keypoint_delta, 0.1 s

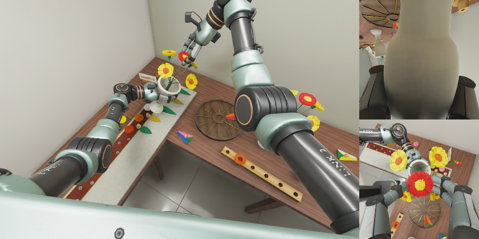R 24 399 535, -52 85 6, 12 0 99, 47, tips 0 -31 144, 12 32 146, -12 33 146. L -26 599 559, 91 24 34, -30 -18 94, 42, tips 0 34 143, 12 -22 143, -12 -28 144. Base. Camera 823, 0 84 55, 100 0 0

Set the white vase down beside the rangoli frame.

R499500500503500515498500482t500499500i500499500m500499500 L500499500505503486496498514t500469491i500517496m500524494 B500500500
